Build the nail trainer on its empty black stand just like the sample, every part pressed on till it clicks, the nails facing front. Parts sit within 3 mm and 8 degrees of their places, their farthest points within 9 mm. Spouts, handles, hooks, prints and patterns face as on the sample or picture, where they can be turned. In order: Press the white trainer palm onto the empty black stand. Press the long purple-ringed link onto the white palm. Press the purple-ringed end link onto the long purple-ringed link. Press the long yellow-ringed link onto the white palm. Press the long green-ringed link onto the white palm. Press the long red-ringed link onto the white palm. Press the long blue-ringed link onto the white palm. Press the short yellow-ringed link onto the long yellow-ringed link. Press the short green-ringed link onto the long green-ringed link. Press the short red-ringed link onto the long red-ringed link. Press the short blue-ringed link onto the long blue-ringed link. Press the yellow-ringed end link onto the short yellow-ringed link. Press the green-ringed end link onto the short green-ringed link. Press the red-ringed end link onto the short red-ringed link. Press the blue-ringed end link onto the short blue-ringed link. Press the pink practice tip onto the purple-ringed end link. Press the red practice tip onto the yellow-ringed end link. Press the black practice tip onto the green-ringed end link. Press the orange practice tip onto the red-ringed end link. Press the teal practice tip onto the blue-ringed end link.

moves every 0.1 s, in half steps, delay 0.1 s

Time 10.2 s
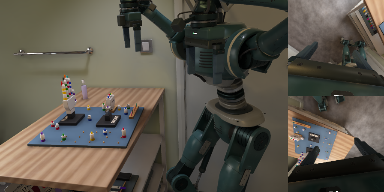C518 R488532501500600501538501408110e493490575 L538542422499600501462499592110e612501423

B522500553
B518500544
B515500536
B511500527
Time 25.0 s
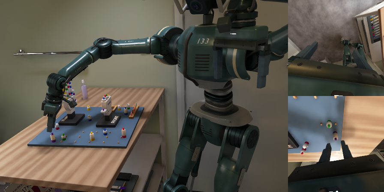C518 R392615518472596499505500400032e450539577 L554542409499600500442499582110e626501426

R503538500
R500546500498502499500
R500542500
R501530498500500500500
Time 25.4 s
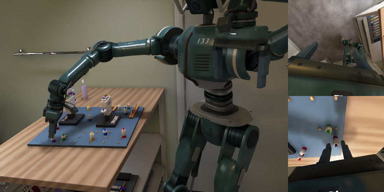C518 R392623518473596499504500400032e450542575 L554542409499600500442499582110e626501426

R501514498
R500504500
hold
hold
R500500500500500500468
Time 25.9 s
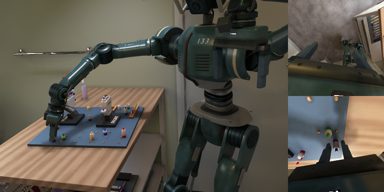C518 R392626518472596499505500400032e450545574 L554542409499600500442499582110e626501426

hold
hold
hold
hold
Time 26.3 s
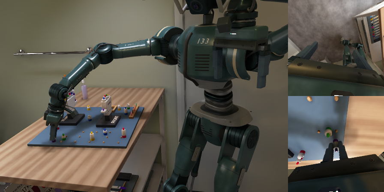C518 R392626518472596499504500400016e450545574 L554542409499600500442499582110e626501426

hold
R500492500
R500478500
R512458507500512500500
R532442518500530500500
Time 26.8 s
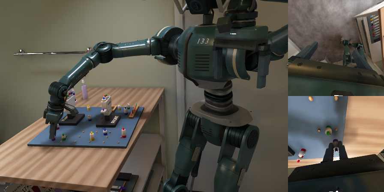C518 R392623518472596499504500400016e450543575 L554542409499600500442499582110e626501426

R553434529500552500500
R573434540500570497500
R585438547500580497500
R593442550501588498500e509456540
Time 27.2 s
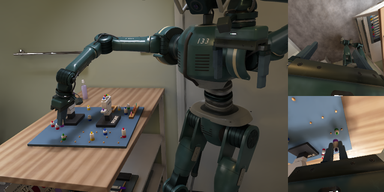C518 R405609525474596509463499407016e450534583 L554542409499600501442499582110e626501426

R596448550501590498500e510462536
R598452550501592498500
R600458551501592498500
R598462550501592498500
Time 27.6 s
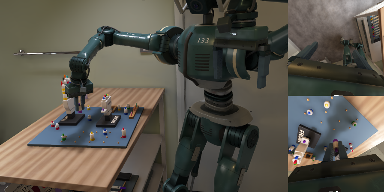C518 R425598536485596523414499449016e453526592 L554542409499600501442499582110e626500426

R591474543500584497500
R577486535500572497500e511496534
R559498526501554498500e509498527
R539510518501536498500e505504517
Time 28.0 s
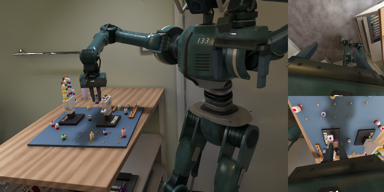C518 R443593544500596527400499503016e455525601 L554542409499600501442499582110e626500426

R523514510501522498500e503504510
R509512505
R503508500
R500504500
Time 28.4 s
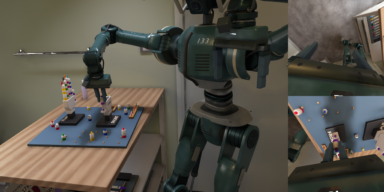C518 R447596546504596528401500516016e456525604 L554542409499600500442499582110e626501426

hold
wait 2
R500510500
R498520499
R497526500498500499500
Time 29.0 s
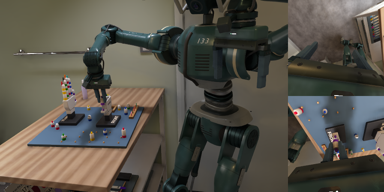C518 R447597546504596527401500516016e456526603 L554542409499600500442499582110e626501426

R499524502
R500524500
R500522500
R498520499
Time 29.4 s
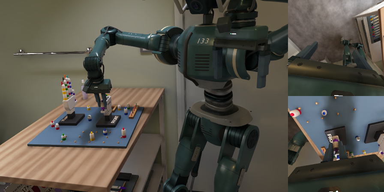C518 R447602546505596527401501516016e455528603 L554542409499600500442499582110e626501426

R498518499
R498518499499500502500
hold
R498512499
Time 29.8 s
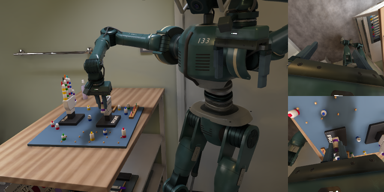C518 R447603546504596528401500516016e455529602 L554542409499600500442499582110e626501426

R500504500
R500502500
hold
hold
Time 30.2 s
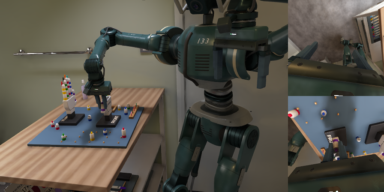C518 R447603546505596527401500516016e455529603 L554542409499600500442499582110e626501426

R500502497498500499516
hold
hold
R500500500499500502500
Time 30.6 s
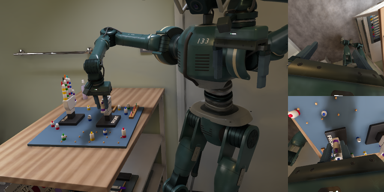C518 R447604546505596527401501516032e455529602 L554542409499600500442499582110e626501426

R500498500
R499482502
R500464503500502500500
R501440508500508500500
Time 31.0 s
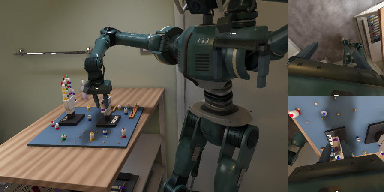C518 R446601546505596527401500516032e455528603 L554542409499600500442499582110e626501426

R504426521500516500500
R504426549497540500500e530486562
R504440579494564501500
R500458597493582502500
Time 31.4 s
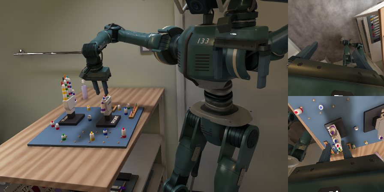C518 R447587553509597523407500537032e459525611 L554542409499600501442499582110e626501426

R496476599495590503500
R487488594496596505500
R478496589498596506500
R467504581498594506500
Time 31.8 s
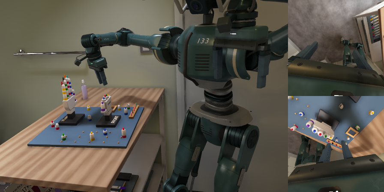C518 R445582574517598509450501587032e472534632 L554542409499600501442499582110e626501426

R460510573499594507500
R451516568502594507500
R446520562502594507500
R437526554502594507500
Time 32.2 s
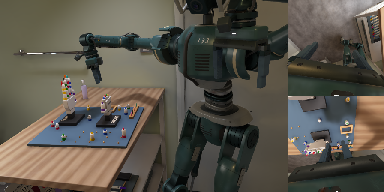C518 R436584589515599497517500598032e482542641 L554542409499600501442499582110e626501426

R429528548505594507500
R422532541508594506500
R416538536508592506500
R408546529506592505500
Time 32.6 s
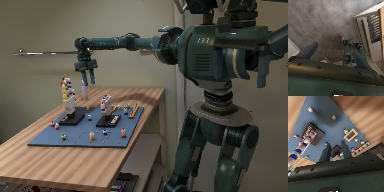C518 R421591599506600493577499564032e483543641 L554542409499600500442499582110e626501426

R401552522508594503500
R399560515509588502500e436470439
R403568507509580502500e430472421
R416578503507568501500
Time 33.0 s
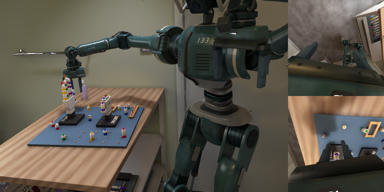C518 R400602604501600496600499503032e472538632 L554542409499600500442499582110e626500426

R434578499506552502500
R461566497503530502500
R482544496502512501500
R495520496
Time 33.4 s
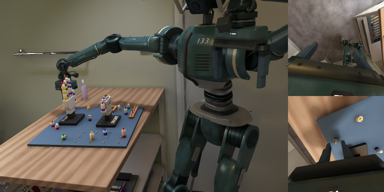C518 R389617604500600500596500471032e460539617 L554542409499600500442499582110e626501426

hold
R498502499
hold
hold
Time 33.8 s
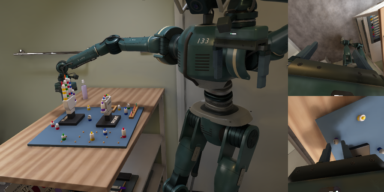C518 R388619604500600500596500471032e459540615 L554542409499600500442499582110e626501426

R501514498
R501528496
R501536496
R500534497
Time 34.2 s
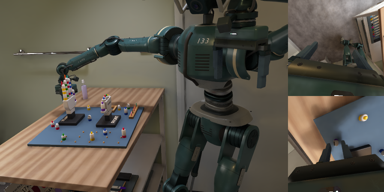C518 R389623603500600500596500471032e459541614 L554542409499600500442499582110e626501426

R500520500
R500506500
hold
hold
R500500500500500500468
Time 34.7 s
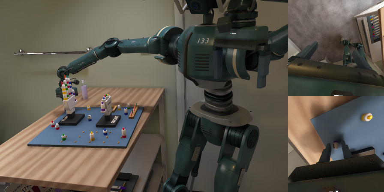C518 R389626603500600500596500471032e458544612 L554542409499600500442499582110e626501426

hold
hold
hold
hold
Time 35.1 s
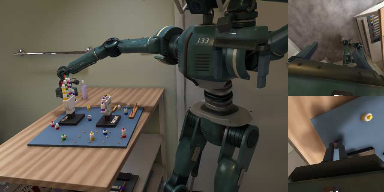C518 R389626603500600500596500471015e458544613 L554542409499600500442499582110e626501426

hold
R500496500
R500482500
R503464500500498500500
R513436503500490500500
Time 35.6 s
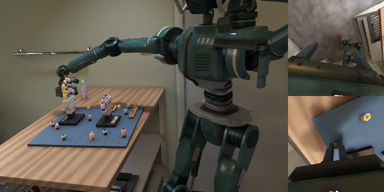C518 R389624603500600500596500471015e458543613 L554542409499600500442499582110e626501426

R528412504500478500500
R549402503500462500500
R568408500500444500500
R584422497500428500500
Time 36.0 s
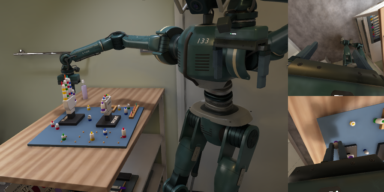C518 R396606604499600500600501492015e465537624 L554542409499600501442499582110e626501426

R593432492501416498500
R595444486501408498500
R592454481500406497500
R587464474500404497500
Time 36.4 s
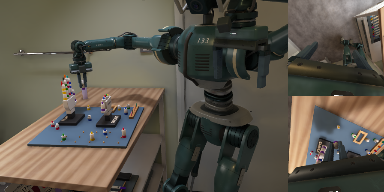C518 R415592602499600500586501551015e479541639 L554542409499600501442499582110e626501426

R580472466501404498500
R572478457501404498500
R567482451500404497500
R559486445500406497500
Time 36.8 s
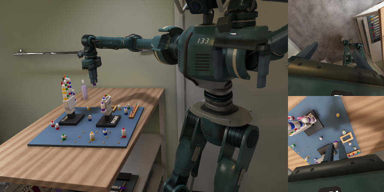C518 R431586594499600500534500594015e486545644 L554542409499600500442499582110e626501426

R553488440500406500500
R545490431500406500500
R538494426498406499500
R532498418498404499500
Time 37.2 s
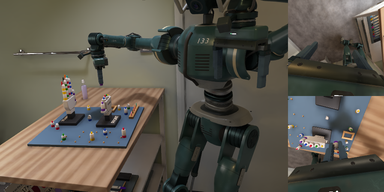C518 R442583581499600500466500594015e485543642 L554542409499600500442499582110e626501426

R525502413500406500500
R516504406500408500500e442460447
R511508402500410500500e440454437
R505510413500422500500
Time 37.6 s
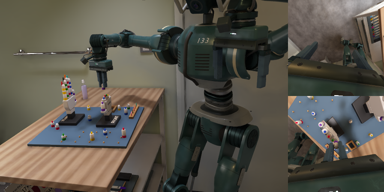C518 R447584562500600500414500551015e474537634 L554542409499600500442499582110e626500426

R503514426499436502500
R499514446497454500500
R497512465498472499500
R496510482498486499500
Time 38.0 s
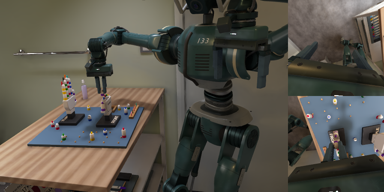C518 R447587548500600500401500510015e464530622 L554542409499600500442499582110e626500426

R499508492500494500500
hold
R500502500
hold
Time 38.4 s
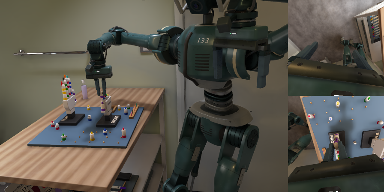C518 R447588546500600500400500506015e463530620 L554542409499600500442499582110e626500426

hold
R498510499499504502500
R497522498499506502500
R498526499500506500500
R497524500
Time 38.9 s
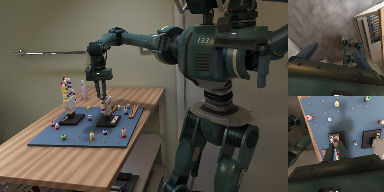C518 R447591545500600500400500509015e463531619 L554542409499600500442499582110e626500426

R500524500
R500524500
R500522500
R500520500
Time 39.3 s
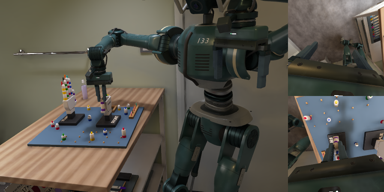C518 R446595545500600500400500510015e462532619 L554542409499600500442499582110e626500426

R499522502
hold
R499514502
R500508503
R500506503
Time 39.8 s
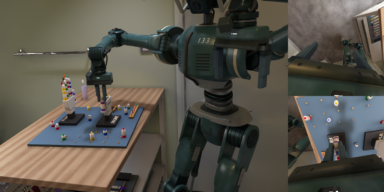C518 R446596545499600500400499509015e462532619 L554542409499600500442499582110e626501426

hold
hold
R500500500500500500500
hold
hold
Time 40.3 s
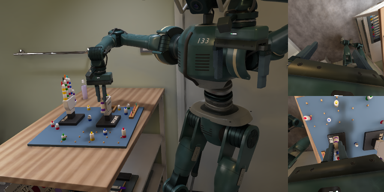C518 R446595545499600499400499509015e462532619 L554542409499600500442499582110e626501426

hold
R500500500500500500517
hold
hold
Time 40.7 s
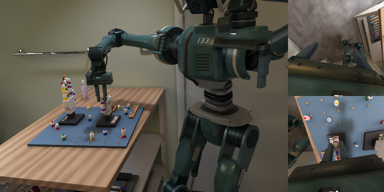C518 R446595545499600499400499509024e462532619 L554542409499600500442499582110e626500426

hold
hold
R499492502
R499480502
R496470492500502500500
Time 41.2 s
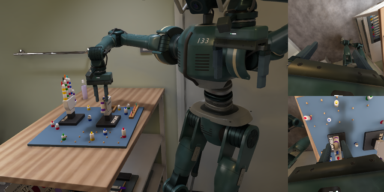C518 R446595545500600499400500509032e462532619 L554542409499600500442499582110e626500426

R492470478
R484482452501504498500
R475500429
R470524418500506500500
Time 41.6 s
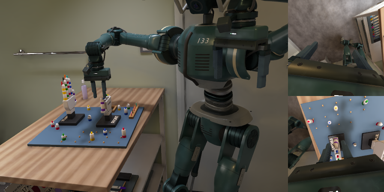C518 R445589541500600500401500511032e460530614 L554542409499600500442499582110e626500426

R469542417499506502500
R473558425499506502500
R477572436500504500500e480514425
R482580455500504500500e486520440
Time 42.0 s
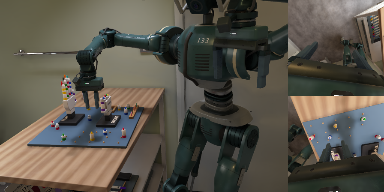C518 R438597523500600500401500515032e453530597 L554542409499600500442499582110e626500426

R486582469e489534456
R492566484e494530475
R498542493
R498520499
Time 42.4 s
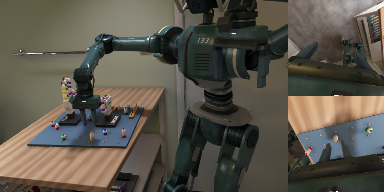C518 R436613516500600500401500516032e451536586 L554542409499600500442499582110e626500426

hold
hold
hold
R503508502
